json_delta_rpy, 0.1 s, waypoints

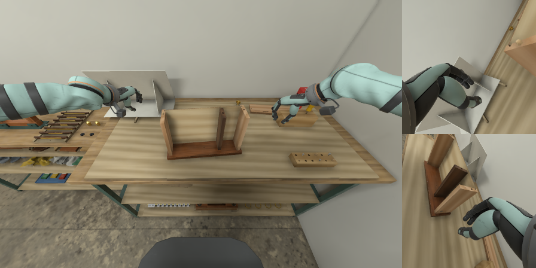R 510 -291 244, 0 1 -100, 72 70 1, 16, tips 13 25 105, 18 53 105, 3 54 105. L 591 260 252, 37 3 -93, -87 35 -33, 30, tips 13 -18 104, 18 -60 106, 4 -60 106. Base. Head 0 42. Camera 118 0 579, 69 0 -73, 0 -100 0

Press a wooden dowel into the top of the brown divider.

{"right": {"position": {"x": -3.7, "y": -46.2, "z": -25.4}, "rotation": {"roll": -0.2, "pitch": 0.1, "yaw": -0.3}, "grip": 0.19, "thumb": {"thumb_x": 0.8, "thumb_y": 1.0, "thumb_z": -0.3}, "index": {"index_x": 0.0, "index_y": 0.2, "index_z": 0.0}, "middle": {"middle_x": 0.0, "middle_y": -0.8, "middle_z": -0.1}}, "left": {"position": {"x": -0.3, "y": 0.4, "z": 0.0}, "rotation": {"roll": -0.2, "pitch": -0.5, "yaw": 0.1}, "grip": 0.36, "thumb": {"thumb_x": -0.7, "thumb_y": 0.0, "thumb_z": 0.7}, "index": {"index_x": 0.0, "index_y": -0.2, "index_z": 0.0}, "middle": {"middle_x": 0.0, "middle_y": -0.2, "middle_z": 0.1}}, "base": {"forward": 0.3, "left": 0.0, "turn_left": 0.0}, "head": {"pan": 0.2, "tilt": 0.0}}
